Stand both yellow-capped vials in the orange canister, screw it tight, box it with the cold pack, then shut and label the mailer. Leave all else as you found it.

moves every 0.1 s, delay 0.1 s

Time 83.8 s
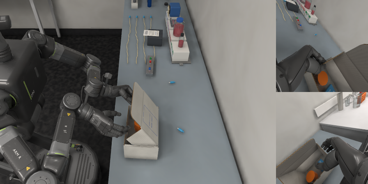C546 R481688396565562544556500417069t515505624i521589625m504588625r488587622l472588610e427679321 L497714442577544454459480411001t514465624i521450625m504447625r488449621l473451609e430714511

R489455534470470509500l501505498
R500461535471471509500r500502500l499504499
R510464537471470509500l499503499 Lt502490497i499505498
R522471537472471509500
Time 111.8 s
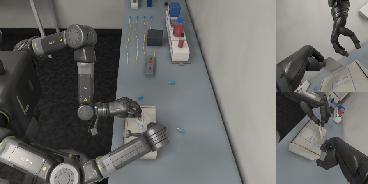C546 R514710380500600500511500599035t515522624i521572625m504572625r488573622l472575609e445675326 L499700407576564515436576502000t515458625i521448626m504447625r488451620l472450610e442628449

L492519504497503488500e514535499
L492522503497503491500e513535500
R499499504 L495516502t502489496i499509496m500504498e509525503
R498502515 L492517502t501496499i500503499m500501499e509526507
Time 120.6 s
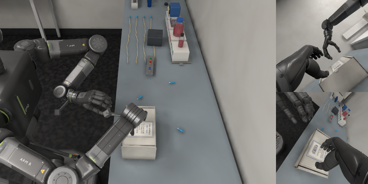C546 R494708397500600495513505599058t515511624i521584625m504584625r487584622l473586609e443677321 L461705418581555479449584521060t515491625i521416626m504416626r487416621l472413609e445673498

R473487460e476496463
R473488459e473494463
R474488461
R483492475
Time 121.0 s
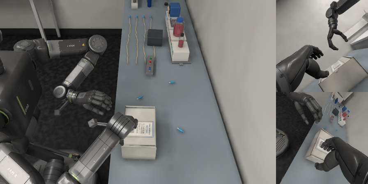C546 R484702380500600495513505599060t515509624i521584625m504584625r487585622l473587609e433675305 L461705418581555479449584522060t515491625i521416626m504416626r487416621l472413609e445673498

hold
R499499501
hold
hold
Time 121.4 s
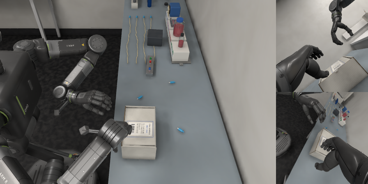C546 R480700374499600495513505599060t515509624i521584625m504584625r487585622l473587609e428674300 L461705418581555479449584522060t515491625i521416626m504416626r487416621l472413609e445673498

hold
hold
L498499501
L498499501
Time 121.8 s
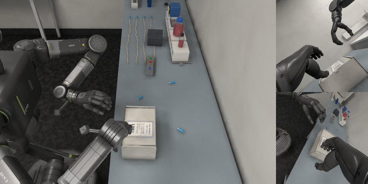C546 R479700374499600495513505599060t515509624i521584625m504584625r487585622l473587609e429674300 L461705418581555479449584521060t515491625i521416626m504416626r487416621l472413609e445673498

hold
hold
hold
hold
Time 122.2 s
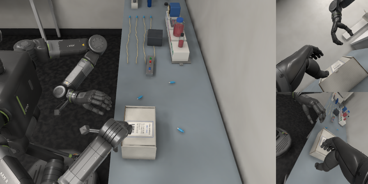C546 R480700374499600495513506599060t515509624i521584625m504584625r487585622l473587609e429674300 L461705418581555479449584521060t515491625i521416626m504416626r487416621l472413609e445673498

done
